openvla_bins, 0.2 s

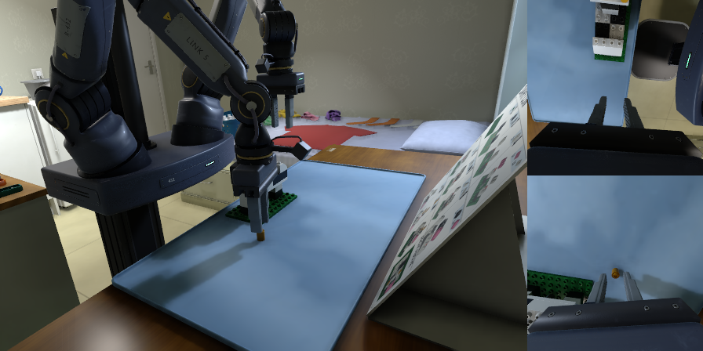R -7 86 643, 6 94 34, -31 34 -89, 30. L 47 -134 861, 7 94 34, -84 -14 53, 30. Base. Camera 346, -7 -94 -34

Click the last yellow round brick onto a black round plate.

129 136 131 128 128 128 69 128 128 128 128 128 128 71 128 128 128
